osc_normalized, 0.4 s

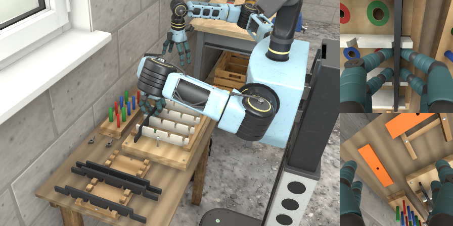R 484 -341 140, 0 0 -100, -87 50 0, 112, tips 19 -66 131, 19 66 131, -19 66 131, -19 -66 131. L 467 -39 36, 0 0 -100, 100 1 0, 9, tips 18 13 130, 19 -12 131, -19 -12 131, -19 13 131. Base. Camera 38 969 836, 27 -76 -59, -93 -36 4

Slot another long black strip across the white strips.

[0.000, 0.000, 0.000, 0.000, 0.000, 0.000, -1.00, 0.000, 0.000, 0.000, 0.000, 0.000, 0.000, 0.000, 0.000, 0.000, 0.000, 0.000, 0.000, 0.004, -0.001, 0.071, 0.000, 0.000, 0.000, 0.79, 0.000, 0.008, 0.001, 0.000, -0.010, 0.000, 0.000, -0.011, 0.000, 0.000, 0.014, 0.001, 0.000, 0.000, 0.000]
